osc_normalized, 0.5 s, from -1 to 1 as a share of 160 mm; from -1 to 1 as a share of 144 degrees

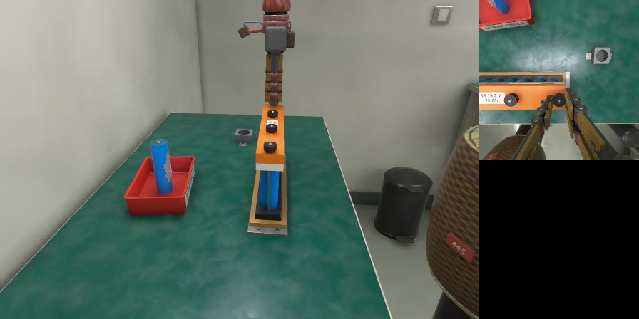R 447 -440 200, 0 0 -100, -30 -96 0, 23. Base. Camera 725 379 444, -19 -87 -45, -98 22 -1

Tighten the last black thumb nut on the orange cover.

[-0.003, 0.003, -0.003, 0.000, 0.000, -0.090, 0.49, 0.000, 0.000, 0.000]
